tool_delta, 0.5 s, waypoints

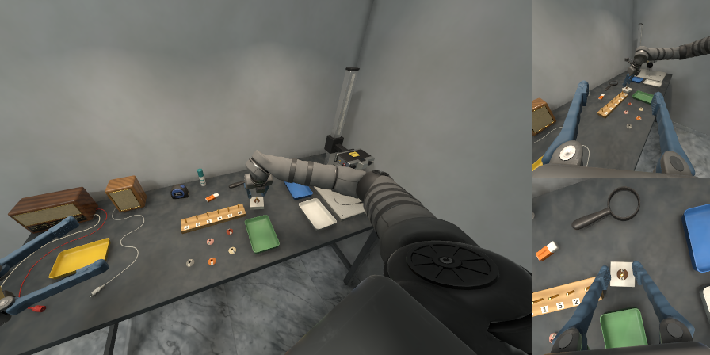R -42 569 597, -10 90 43, 97 -1 24, 44. L -378 353 218, 60 7 80, 78 18 -60, 124. Camera 638, 0 63 78, 100 0 0

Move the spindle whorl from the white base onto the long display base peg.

R487499530501499499488
